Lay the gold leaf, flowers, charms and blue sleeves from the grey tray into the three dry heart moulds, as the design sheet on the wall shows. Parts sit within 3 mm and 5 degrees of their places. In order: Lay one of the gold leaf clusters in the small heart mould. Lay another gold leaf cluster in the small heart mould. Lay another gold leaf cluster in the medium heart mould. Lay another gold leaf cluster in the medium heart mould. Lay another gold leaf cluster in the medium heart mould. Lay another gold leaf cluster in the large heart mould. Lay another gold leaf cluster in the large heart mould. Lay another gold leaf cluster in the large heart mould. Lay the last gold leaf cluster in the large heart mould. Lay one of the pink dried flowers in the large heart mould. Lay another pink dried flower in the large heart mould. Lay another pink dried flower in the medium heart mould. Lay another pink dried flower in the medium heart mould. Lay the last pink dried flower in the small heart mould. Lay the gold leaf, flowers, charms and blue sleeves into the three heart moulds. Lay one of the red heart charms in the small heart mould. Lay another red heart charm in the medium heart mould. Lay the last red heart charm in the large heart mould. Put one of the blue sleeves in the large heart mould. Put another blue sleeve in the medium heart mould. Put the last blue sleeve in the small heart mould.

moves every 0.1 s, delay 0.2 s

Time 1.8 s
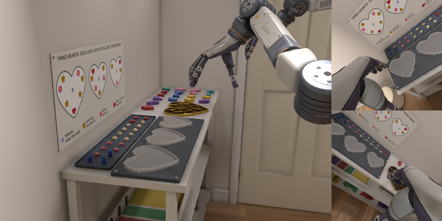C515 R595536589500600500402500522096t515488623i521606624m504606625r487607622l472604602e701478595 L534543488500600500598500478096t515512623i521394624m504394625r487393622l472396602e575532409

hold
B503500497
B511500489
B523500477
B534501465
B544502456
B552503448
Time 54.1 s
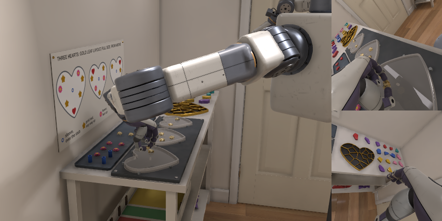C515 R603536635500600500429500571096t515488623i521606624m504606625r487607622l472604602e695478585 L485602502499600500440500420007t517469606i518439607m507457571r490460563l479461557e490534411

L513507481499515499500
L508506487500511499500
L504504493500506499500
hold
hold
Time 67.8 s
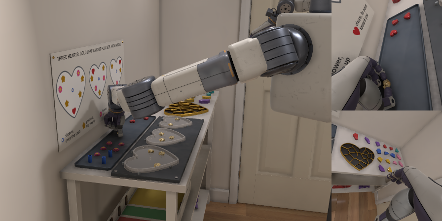C515 R603536635500600500429500571096t515488623i521606624m504606625r487607622l472604602e695478585 L452613569500600500530500405007t517469607i518437608m506457574r491460566l479461559e485549469

L500501499m500500498r499500498l500500498
L500497500t500499499i500503499m500500497r500500497
L500492500
L500484499500502500500i500502500
L502478494499503500500m500500499r500499499l500499499
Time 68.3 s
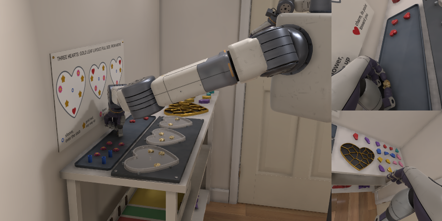C515 R602536635500600500429500571096t515488623i521606624m504606625r487607622l472604602e695478585 L453613569500600500530500405007t517469606i518438607m506457572r490460564l478461558e485549469

L506477483500505500500
L510480470500508500500
L513488458500509499500e493490454
L515495452500509499500
L517500449500509499500
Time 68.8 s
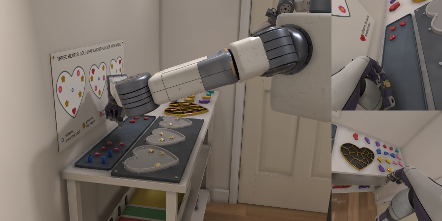C515 R603536636500600500429500570096t515488623i521606624m504606625r487607622l472604602e695478585 L456602560499600500521500402006t517469606i518438608m506457570r490459562l478460556e482546460

L517500449500509499500
L517500448500509500500
L517500448500510500500
L517501448499510499500
L517501449499509499500
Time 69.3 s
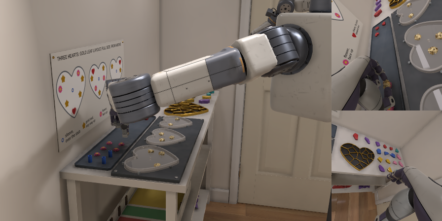C515 R603536636500600500429500570096t515488623i521606624m504606625r487607622l472604602e695478585 L464602536499600500507500400006t517469606i518438608m506457570r490459562l478460556e483541433

L516501450500509499500
L516501451500509499500
L514504455500509499500
L512506462500509499500
L509507473500508499500
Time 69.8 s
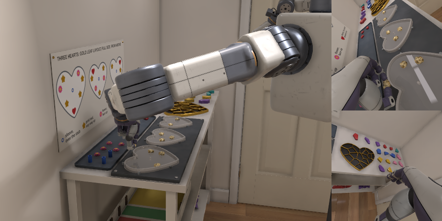C515 R603536635500600500429500570096t515488623i521606624m504606625r487607622l472604602e695478585 L473602506499600500488500401006t517469606i518438608m506457570r490459562l478460556e490532410

L506506484499505500500
L503505492499503500500
L500502497
hold
hold
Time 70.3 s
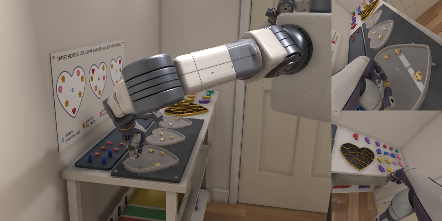C515 R603536636500600500429500571096t515488623i521606624m504606625r487607622l472604602e695478585 L477605496500600500478500402006t517469606i518438608m506457570r490459562l478460556e494527402

L500506500
L500511500
L500513499
L500510499
L500506500
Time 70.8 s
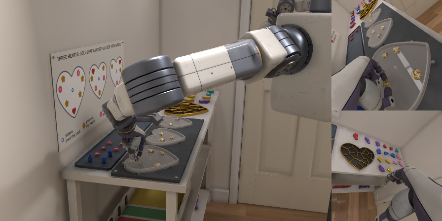C515 R603536635500600500429500571096t515488623i521606624m504606625r487607622l472604602e695478585 L477608496500600500478500402006t517469606i518438608m506457570r490459562l478460556e494528402

L500503501
Li500501500
L500501500t500501500i500499500
Lt500503501i500497500
hold
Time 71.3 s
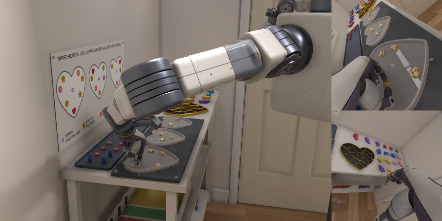C515 R603536635500600500429500571096t515488623i521606624m504606625r487607622l472604602e695478585 L477610496500600500478500402006t517469606i518438608m506457570r490459562l478460556e494529403

Lt500502500
Lt500500499i499498500
L500496500
L499492501t500503500i499495500m500500501r500500501l500500501
L497486502501497500500m500500502r500500502
L493482504500494500500i500498500m500500503l500500502
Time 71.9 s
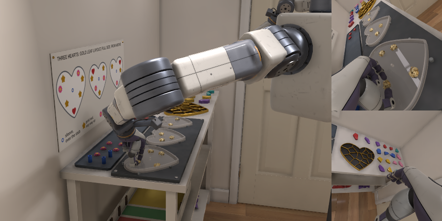C515 R603536635500600500429500571096t515488623i521606624m504606625r487607622l472604602e695478585 L477610496500600499478499402011t517471606i517435608m506457570r490459562l478460556e494529403

L482483509500488500500r500500502
L470488516500483499500
L461494521500481499500l501501501e489507518
L457499524500481500500m500499501r500501501
L455500525500480501500
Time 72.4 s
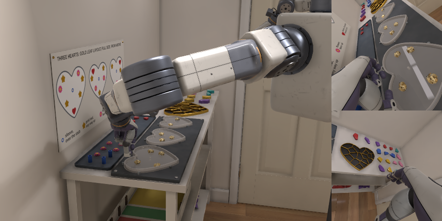C515 R603536635500600500429500571096t515488623i521606624m504606625r487607622l472604602e695478585 L470602500500600500494500400015t517475606i517432608m506457573r490459565l478460558e493529403

L457503524500480501500m500500501
L461505522500480501500
L468508518500481501500
L477509512500484501500
L486509507500489501500
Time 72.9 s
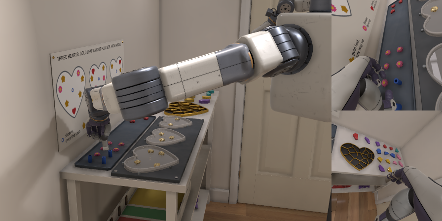C515 R603536635500600500429500571096t515488623i521606624m504606625r487607622l472604602e695478585 L447603512501600500530500405016t517475606i517432608m506457574r490460566l479461559e487535417

L493505503500494501500
L498502501
hold
L501501500500500500500
L501502500
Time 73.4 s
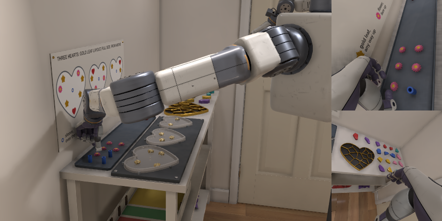C515 R603536635500600500429500571096t515488623i521606624m504606625r487607622l472604602e695478585 L440606516500600500546500411016t517475606i517432608m506457575r490460566l479461559e485538422

L501508500
L502514501
L502515501
L501513501
L500509500
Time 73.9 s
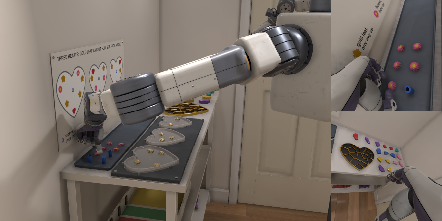C515 R603536635500600500429500571096t515488623i521606624m504606625r487607622l472604602e695478585 L441609516500600500546500411016t517475606i517432608m506457575r490460566l479461559e485539423

L500506500
L500503500
hold
hold
Lt500495500i500504501
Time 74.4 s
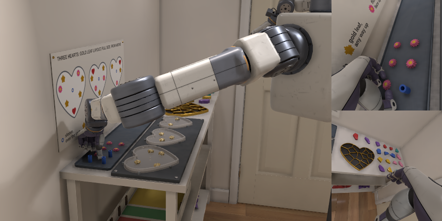C515 R603536635500600500429500571096t515488623i521606624m504606625r487607622l472604602e695478585 L441613516500600500546500411015t517475606i517432607m506457575r490460566l479461559e485541424

hold
Li500505500
Li501505500
Lt500499500i500505500
Lt500498500i500503500
Lt500501499i500501499m500500499r500500499
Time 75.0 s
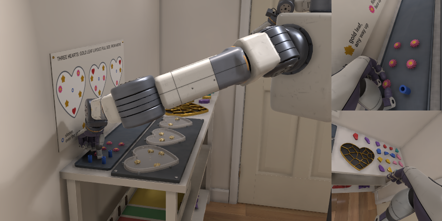C515 R603536636500600500429500571096t515488623i521606624m504606625r487607622l472604602e695478585 L441613516500600500546500411009t517470606i518436608m506457574r490460566l479461559e485541424

Lm500500498r500499498l500500499
L500501499t501500499i501503499m500500497l500500498
L500497499i500502500r500499498
L500492499m500500498
L501485500500497500500t500499500l500499499
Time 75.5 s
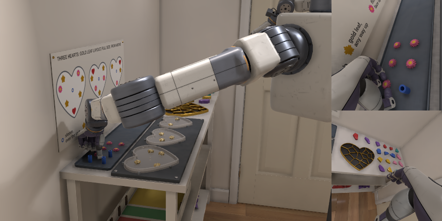C515 R603536635500600500429500571096t515488623i521606624m504606625r487607622l472604602e695478585 L441613516500600500546500411009t517471606i518437607m506457573r490460565l479461559e485541424

L503481498500494500500r500500499
L510479493499489500500
L517480487499485499500
L526486482499483499500
L532493477499483499500
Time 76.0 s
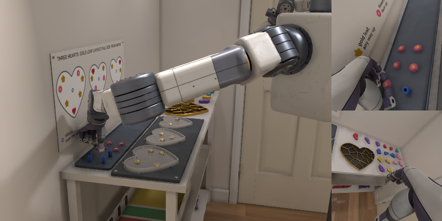C515 R602536636500600500429500571096t515488623i521606624m504606625r487607622l472604602e695478585 L443606514500600499554499416008t518470606i518437608m506457571r490459563l479460557e486538420

L535498475499483499500
L535500475499483498500
L536500476499483498500
L536500476499483498500
L534502476499483498500
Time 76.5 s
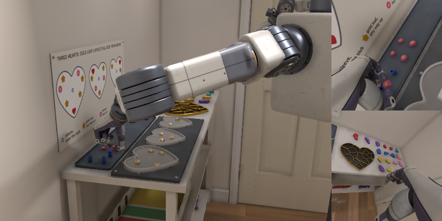C515 R603536635500600500429500571096t515488623i521606624m504606625r487607622l472604602e695478585 L459602503502600498577497436008t518470606i518437608m506457571r490459563l479460557e491532408

L532503477499482498500
L527505480499482498500
L522506484499483498500
L516507489499487499500
L511506493499491499500
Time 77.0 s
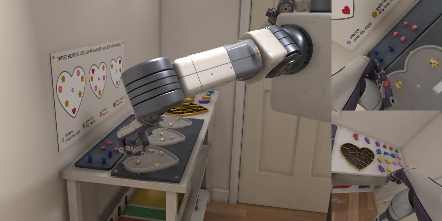C515 R603536635500600500429500571096t515488623i521606624m504606625r487607622l472604602e695478585 L476603491505600499593495464008t518470606i518437608m506457571r490459563l479460557e494529402

L505503497499495499500
hold
L500501500
hold
hold
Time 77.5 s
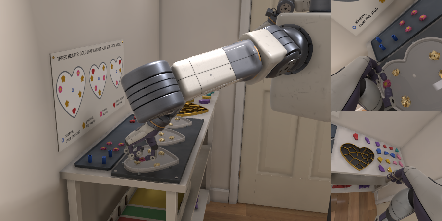C515 R603536635500600500429500571096t515488623i521606624m504606625r487607622l472604602e695478585 L482605487507600498597493478008t518470606i518437608m506457571r490459563l479460557e494531403

hold
L500505500e498498502
L500510500
L499511501
L500510500
L500506500
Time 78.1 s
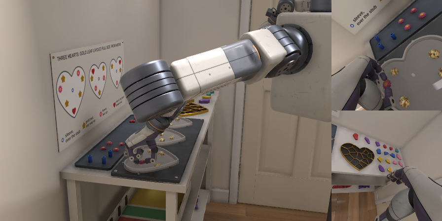C515 R603536636500600500429500571096t515488623i521606624m504606625r487607622l472604602e695478585 L481608487507600498597493478008t518470606i518437608m506457571r490459563l479460557e493531404

L500503500t499500500
Lt499500500i500501500
L500501500t500501500i500499500
Lt501503500i500497500
hold
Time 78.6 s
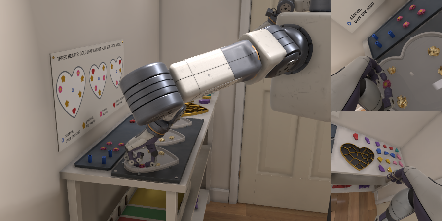C515 R603536635500600500429500571096t515488623i521606624m504606625r487607622l472604602e695478585 L481610487507600498597493478008t517470606i518437608m506457571r490459563l479460557e493532404

Lt500502500
L500499500
L500496500
L500492500t499503500i499498500
L499487502500502500500i499497500m500500502r500500501l500500501
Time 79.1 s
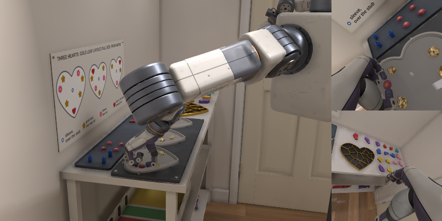C515 R603536635500600500429500571096t515488623i521606624m504606625r487607622l472604602e695478585 L481610487507600498597493478012t518473606i518434608m506457571r490459563l479460557e493532404

L498485504500506500500t500502500m500500503r500500502
L494486510501511501500l500501502
L489489516501515501500r500500502l500500501
L485493522501518501500l500500501
L482496526501518501500m500500501r500501501l501500501
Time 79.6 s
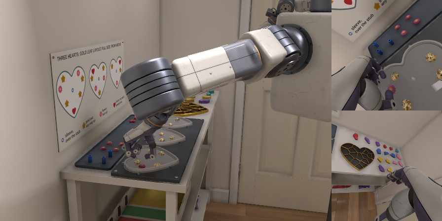C515 R603536635500600500429500571096t515488623i521606624m504606625r487607622l472604602e695478585 L480603490506600498594494467016t517475606i517431608m506457573r490459564l478461558e494530403

L480499529501518501500
L480500530501518501500
L480500530501518501500
L480499530501518501500
L480500530501518502500
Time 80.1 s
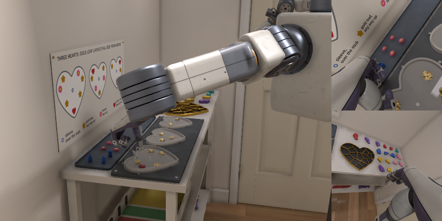C515 R602536635500600500429500571096t515488623i521606624m504606625r487607622l472604602e695478585 L470602505504600497578496438016t517475606i517431608m506457574r491460566l479461559e491533408

L480501529501518502500
L482504526501518501500
L484505523502518500500e492502520
L487506520502518501500e494502516
L489506516502517501500e495503515
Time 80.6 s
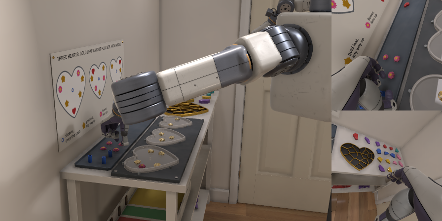C515 R603536636500600500429500571096t515488623i521606624m504606625r487607622l472604602e695478585 L459603520501600498554497416016t517475606i517431608m506457574r491460566l479461559e486537419

L493507510501514501500
L495505507501511501500
L498503503
L499501501500502500500
hold
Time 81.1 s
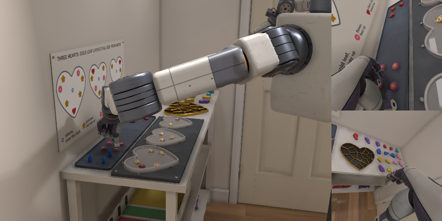C515 R602536636500600500429500571096t515488623i521606624m504606625r487607622l472604602e695478585 L455606526500600500531500405016t517475606i517431608m506457574r491460566l479461559e484539426

hold
L501507500500504500500
L502514500500507500500
L502516500500506500500
L501514500500503500500
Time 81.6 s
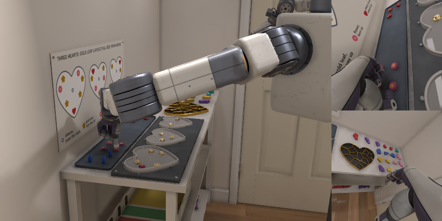C515 R603536635500600500429500571096t515488623i521606624m504606625r487607622l472604602e695478585 L455608526500600500526500404016t517475606i517431608m506457574r491460566l479461559e484539427

L501510500
L500506501
L500502500
hold
Lt500495500i501505500
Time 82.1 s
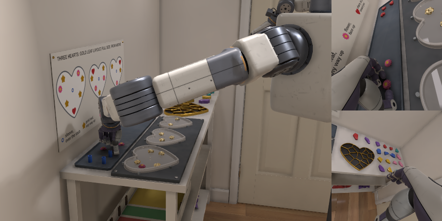C515 R603536635500600500429500571096t515488623i521606624m504606625r487607622l472604602e695478585 L455613527500600500522500403016t517475606i517432607m506457574r491460566l479461559e484542428

L500501500i501505500
hold
Lt500498500i500505500
L500501500500501500500
Lt500501500i499500500
L500501499i500500499m500499499r499500499l500500499
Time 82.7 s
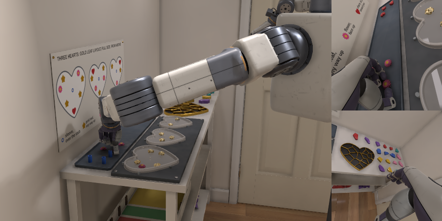C515 R603536636500600500429500571096t515488623i521606624m504606625r487607622l472604602e695478585 L455613527500600500522500403009t518470606i518436607m506457574r491460566l479461559e484542428

L500498499m500499498r499500498
L500493500t500499500i500502500m500500497l500500498
L501485500r500499498
L504479498500502500500m500500498
L513477493500504500500t500499499i500502499l500500499
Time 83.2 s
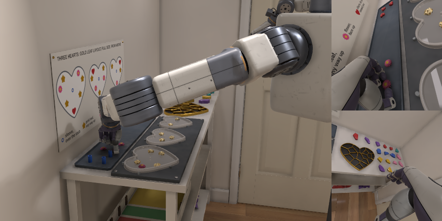C515 R602536635500600500429500570096t515488623i521606624m504606625r487607622l472604602e695478585 L455612526500600500522500402010t517471606i518437607m506456572r490460564l479460558e484541428

L523479487500505500500r500500499
L534487481500506500500
L540496478500506499500i500502500
L538503479500506499500t500499500
L531506483500506500500
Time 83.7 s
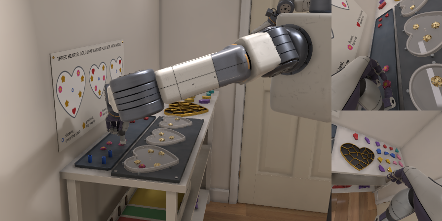C515 R602536636500600500429500571096t515488623i521606624m504606625r487607622l472604602e695478585 L465602521499600500515500401009t517470606i518438607m506456570r490459563l478460557e486536420

L523507488500505500500
L515506492500504499500
L507503496
hold
hold
